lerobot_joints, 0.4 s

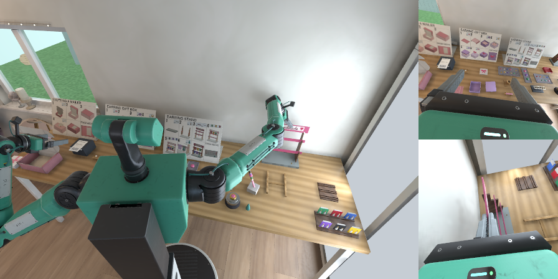R joints 92 51 -101 39 -124 88 95, 656 -787 276, -18 -64 -74, -96 27 1, 3. L joints -18 59 80 138 -77 93 8, 337 452 488, 80 -29 -53, -34 -94 0, 110. Torso joints 678. Base. Camera -412 -236 1096, 76 -2 -65, -3 -100 -2
{"right_j1.pos": 91.9, "right_j2.pos": 51.3, "right_j3.pos": -101.0, "right_j4.pos": 38.8, "right_j5.pos": -123.7, "right_j6.pos": 88.0, "right_j7.pos": 94.9, "right_grip.pos": 3, "left_j1.pos": -17.9, "left_j2.pos": 58.5, "left_j3.pos": 80.0, "left_j4.pos": 138.0, "left_j5.pos": -76.8, "left_j6.pos": 93.2, "left_j7.pos": 7.5, "left_grip.pos": 100, "t1.pos": 677.5, "forward.pos": 0.0, "left.pos": 0.0, "turn_left.pos": 0.0}

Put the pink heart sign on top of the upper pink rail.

{"right_j1.pos": 90.6, "right_j2.pos": 49.9, "right_j3.pos": -100.6, "right_j4.pos": 35.8, "right_j5.pos": -123.2, "right_j6.pos": 86.6, "right_j7.pos": 94.7, "right_grip.pos": 0, "left_j1.pos": -17.9, "left_j2.pos": 58.6, "left_j3.pos": 79.9, "left_j4.pos": 138.1, "left_j5.pos": -76.9, "left_j6.pos": 93.1, "left_j7.pos": 7.6, "left_grip.pos": 100, "t1.pos": 677.5, "forward.pos": 0.0, "left.pos": 0.0, "turn_left.pos": 0.0}
